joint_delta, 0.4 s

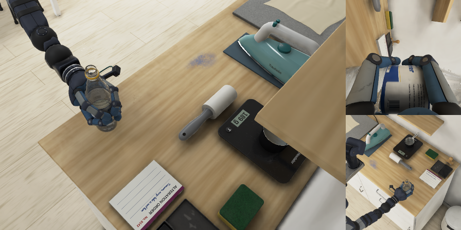R joints 9 -3 80 -4 13 44, 516 -66 1028, 99 -10 1, -8 -70 71, 14, tips 0 -20 142, 10 -4 137, -2 11 138, -9 1 138. Torso joints 531. Base. Camera 849 -256 1597, -34 43 -83, 73 68 5

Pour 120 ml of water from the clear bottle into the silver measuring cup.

R500511450499536497486t500514493i487503494m502483491r518499490
